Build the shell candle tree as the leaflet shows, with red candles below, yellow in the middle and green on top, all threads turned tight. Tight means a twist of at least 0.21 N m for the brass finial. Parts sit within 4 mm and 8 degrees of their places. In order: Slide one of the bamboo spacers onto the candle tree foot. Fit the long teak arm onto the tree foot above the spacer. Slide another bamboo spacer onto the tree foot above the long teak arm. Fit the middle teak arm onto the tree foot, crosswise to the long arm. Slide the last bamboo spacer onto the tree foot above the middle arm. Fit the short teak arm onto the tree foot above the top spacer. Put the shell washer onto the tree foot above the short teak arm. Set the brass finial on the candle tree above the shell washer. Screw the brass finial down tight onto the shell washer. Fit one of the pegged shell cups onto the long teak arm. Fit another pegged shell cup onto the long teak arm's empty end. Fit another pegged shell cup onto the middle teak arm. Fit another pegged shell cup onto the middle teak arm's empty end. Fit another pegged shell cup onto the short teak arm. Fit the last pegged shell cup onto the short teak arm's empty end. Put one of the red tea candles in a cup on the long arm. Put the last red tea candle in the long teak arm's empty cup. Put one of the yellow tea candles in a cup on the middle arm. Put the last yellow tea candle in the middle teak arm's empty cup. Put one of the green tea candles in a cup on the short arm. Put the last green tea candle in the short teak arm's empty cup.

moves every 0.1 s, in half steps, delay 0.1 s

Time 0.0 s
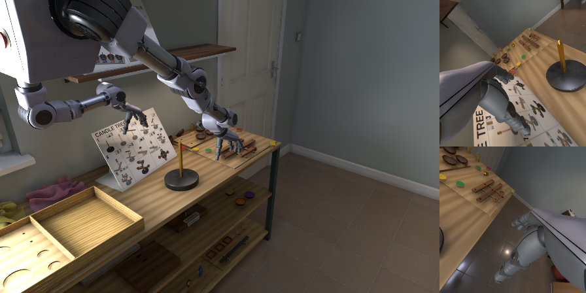C526 R508659564500600500563500578096t515488623i526605624m505606625r484606622l460602603e477558484 L403643593500600500437500422096t515512623i526395624m505394625r484394622l460398603e346592505

hold
B500495500
B500482500
B500466500
B500454500
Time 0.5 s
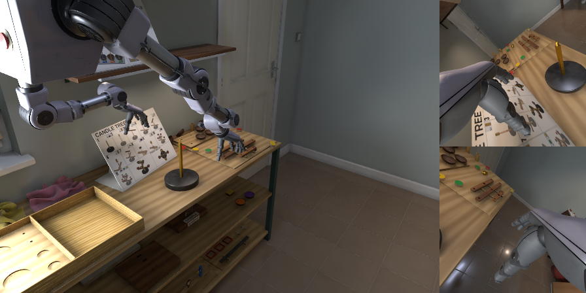C526 R511659561500600500563500578096t515488623i526605624m505606625r484606622l460602603e479558482 L406643591500600500437500422096t515512623i526395624m505394625r484394622l460398603e348592504

B500453500
B500460500
B500474500
hold
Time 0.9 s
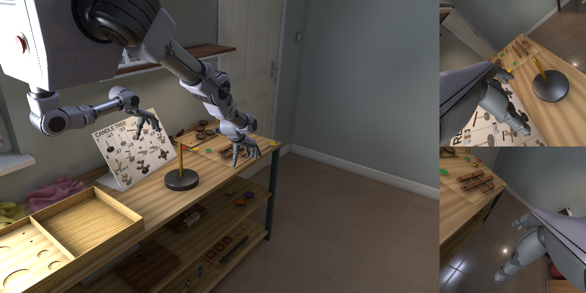C526 R526659548500600500563500578096t515488623i526605624m505606625r484606622l460602603e494558470 L421643578500600500437500422096t515512623i526395624m505394625r484394622l460398603e363592492

hold
hold
hold
hold
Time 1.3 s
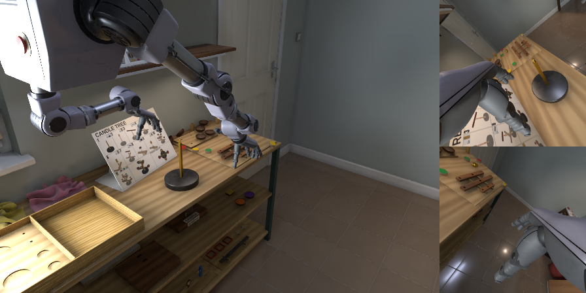C526 R526659549500600500563500578096t515488623i526605624m505606625r484606622l460602603e495558468 L421643578500600500437500422096t515512623i526395624m505394625r484394622l460398603e364592490

hold
hold
hold
R506502498503502498500
R513504498506504494500
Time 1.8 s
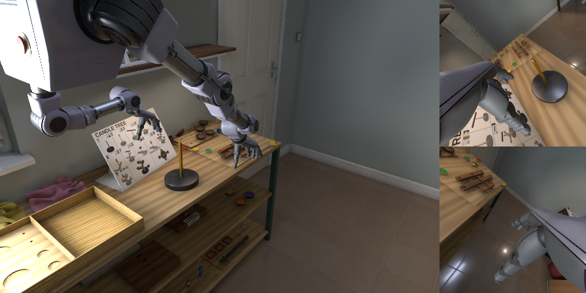C526 R526659548500600500563500577096t515488623i526605624m505606625r484606622l460602603e495558468 L421643578500600500437500422096t515512623i526395624m505394625r484394622l460398603e364592490

R519506497509504492500
R524508496514504488500
R531508492517506486500
R534508490521506484500
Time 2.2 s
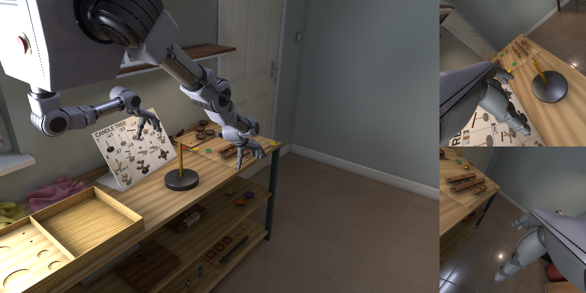C526 R531660548507599508565489575096t515488623i526605624m505606625r484606622l460602603e494562466 L421643578500600500437500422096t515512623i526395624m505394625r484394622l460398603e364592490

R535506487526504481500
R533500485528502481500
R525498476530498483500
R520492472532494484500
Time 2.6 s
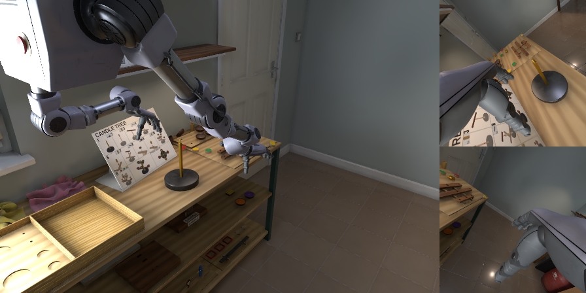C526 R539661546520594527564467569096t515488623i526605624m505606625r484606622l460602603e491571458 L421643578500600500437500422096t515512623i526395624m505394625r484394622l460398603e364592490

R510490465532490486500
R499488458528484489500e461550430
R489486450525480491500e455550424
R476484442521476496500
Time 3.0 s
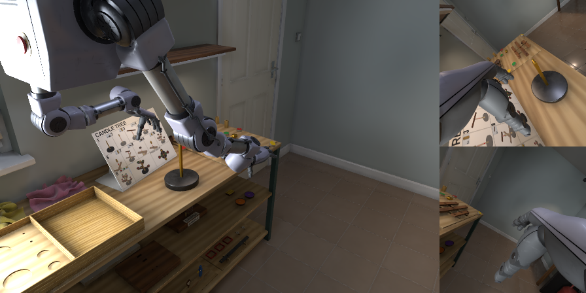C526 R541658539525584549553446565096t515488623i526605624m505606625r484606622l460602603e485582444 L421643578500600500437500422096t515512623i526395624m505394625r484394622l460398603e364592490

R466486429514472500500
R455488420507470503500
R449490411497470507500
R449490404489472509500
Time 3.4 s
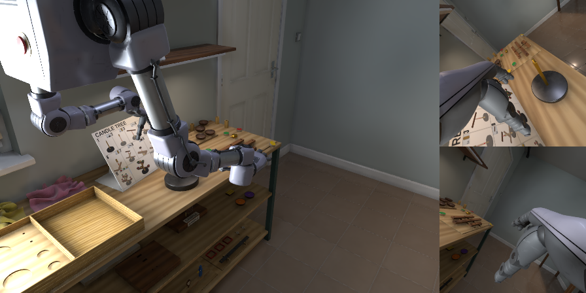C526 R532656523513579559539441570096t515488623i526605624m505606625r484606622l460602603e475590426 L421643578500600500437500422096t515512623i526395624m505394625r484394622l460398603e364592490

R451490396482478512500
R455490391474484512500
R458486389470490513500
R466480386466498510500
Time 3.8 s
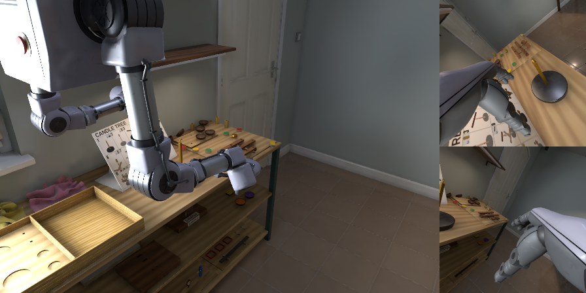C526 R521653500497588547532456584096t515488623i526605624m505606625r484606622l460602603e464593406 L421643578500600500437500422096t515512623i526395624m505394625r484394622l460398603e364592490

R473474386465506509500
R478468390467512507500
R485460397467516505500
R490454404469520501500
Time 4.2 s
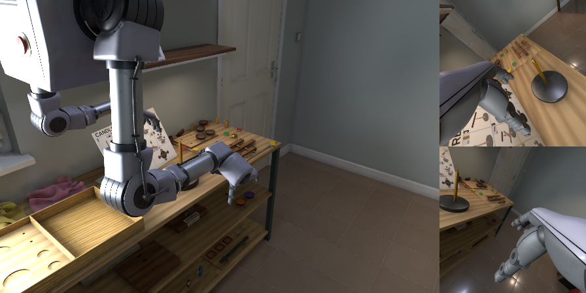C526 R515647475493597524539480590096t515488623i526605624m505606625r484606622l460602603e455591388 L421643578500600500437500422096t515512623i526395624m505394625r484394622l460398603e364592490

R493454416474522500500
R497454426477522498500
R499454436483520497500
R499458448488520496500
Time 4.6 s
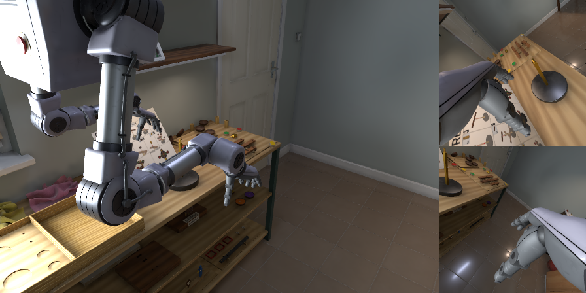C526 R514637457497600507553496585096t515488623i526605624m505606625r484606622l460602603e448586376 L421643578500600500437500422096t515512623i526395624m505394625r484394622l460398603e364592490

R499466458490516495500
R499474469491512497500
R501484483494508499500
R502492492
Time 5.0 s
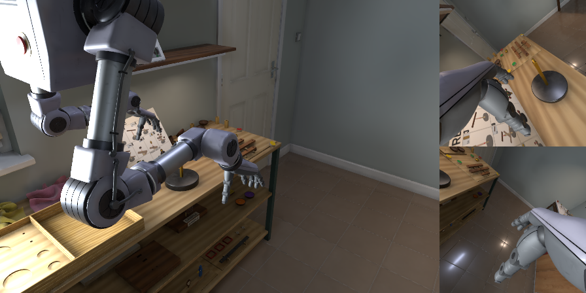C526 R514630448500600501562500578096t515488623i526605624m505606625r484606622l460602603e445582370 L421643578500600500437500422096t515512623i526395624m505394625r484394622l460398603e364592490

hold
hold
hold
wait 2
B502498502
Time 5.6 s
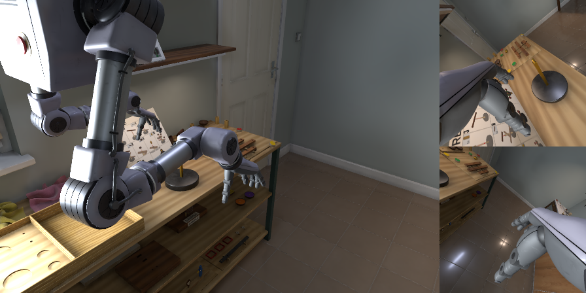C526 R514630448500600500563500578096t515488623i526605624m505606625r484606622l460602603e445582369 L421643578500600500437500422096t515512623i526395624m505394625r484394622l460398603e364592490

B504495507
B507490512
B511486516
B514482521
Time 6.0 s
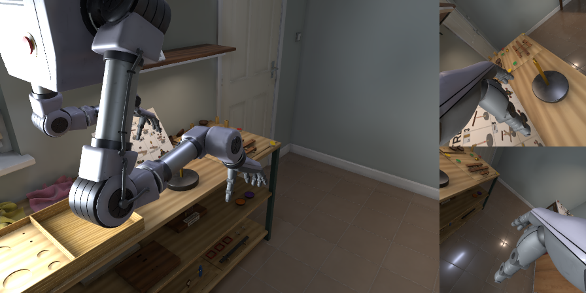C526 R517630450500600500561500579096t515488623i526605624m505606625r484606622l460602603e449582369 L421643578500600500439500421096t515512623i526395624m505394625r484394622l460398603e366592489

B517478526
B520475530
B523471534
B526468539
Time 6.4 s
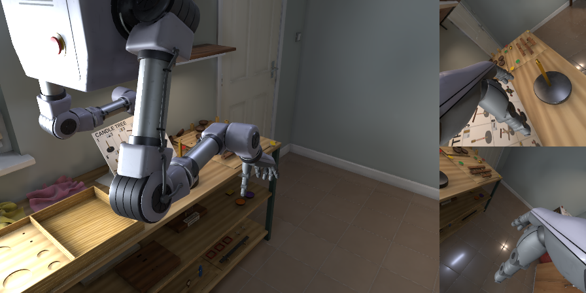C526 R529630459500600500554500584096t515488623i526605624m505606625r484606622l460602603e465582373 L422643579500600500446500416096t515512623i526395624m505394625r484394622l460398603e374592486

B529465543
B531462547
B534458551
B536455554
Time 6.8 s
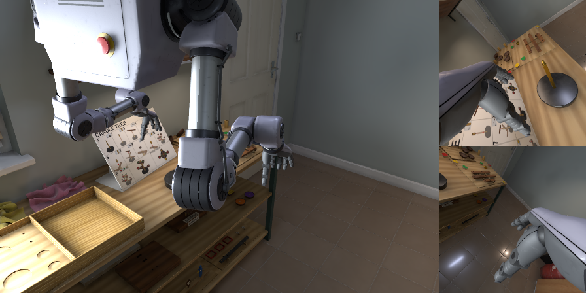C526 R545630475500600500543500590096t515488623i526605624m505606625r484606622l460602603e492582381 L423643580500600500457500410096t515512623i526395624m505394625r484394622l460398603e387592482

B538454556
B540452559
B543450562
B544447565
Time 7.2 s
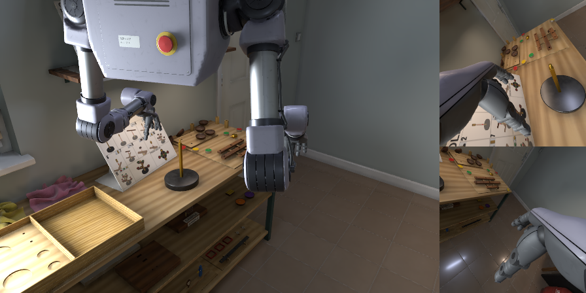C526 R562630499500600500526500596096t515488623i526605624m505606625r484606622l460602603e526582397 L425643581501600500473500404096t515512623i526395624m505394625r484394622l460398603e405592478

B545446566
B546445568
B547445568
B549443571
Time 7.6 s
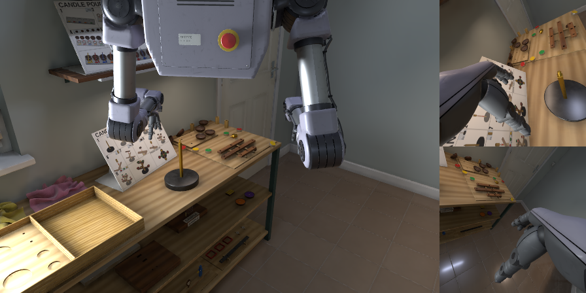C526 R577630530500600500507500600096t515488623i526605624m505606625r484606622l460602603e562582422 L426643583501600500493500400096t515512623i526395624m505394625r484394622l460398603e427592479

B549442571
B548443570
B549443571
B548444570
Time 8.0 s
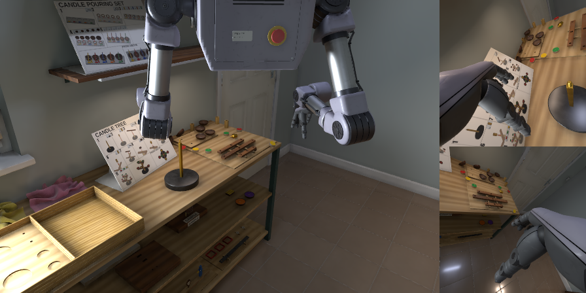C526 R586630567500600500485500599096t515488623i526605624m505606625r484606622l460602603e594582457 L427643586501600500515500401096t515512623i526395624m505394625r484394622l460398603e451592484

B548444569
B547444568
B546446567
B546446567
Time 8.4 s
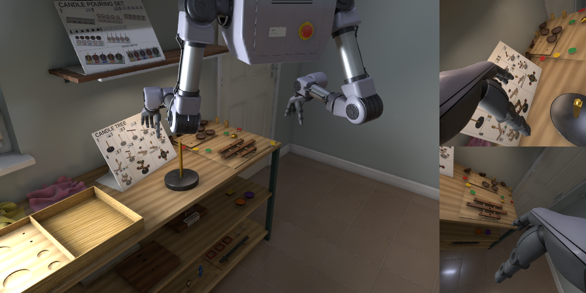C526 R587630602500600500465500594096t515488623i526605624m505606625r484606622l460602603e617582497 L428643589500600500535500406096t515512623i526395624m505394625r484394622l460398603e472592494

B544447565
B541450561
B540452560
B538455555
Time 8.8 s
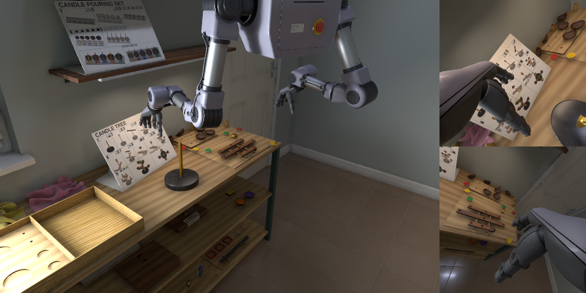C526 R582630635500600500448500585096t515488623i526605624m505606625r484606622l460602603e631582539 L427643591500600500552500415096t515512623i526395624m505394625r484394622l460398603e489592506

B535458552
B534459550
B530462545
B528464543
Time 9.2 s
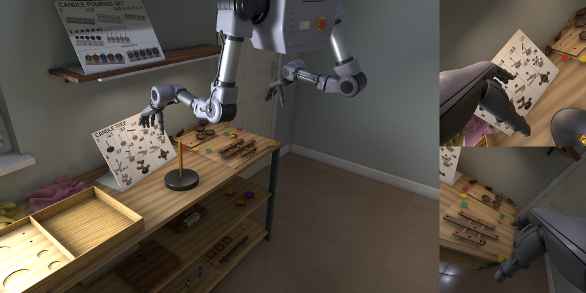C526 R572630660500600500435500576096t515488623i526605624m505606625r484606622l460602603e636582574 L427643593500600500565500424096t515512623i526395624m505394625r484394622l460398603e501592519

B525469538
B522472534
B519476529
B516479525
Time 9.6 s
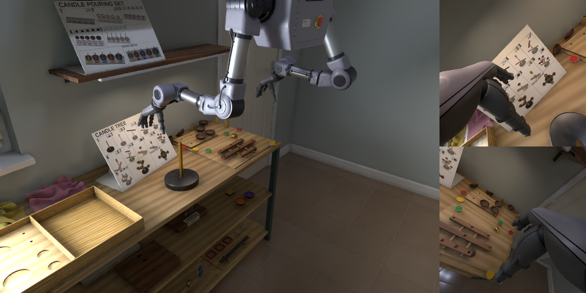C526 R563630678500600500427500568096t515488623i526605624m505606625r484606622l460602603e637582600 L426643594500600500573500432096t515512623i526395624m505394625r484394622l460398603e509592530

B513483520
B510487515
B507491510
B504495506
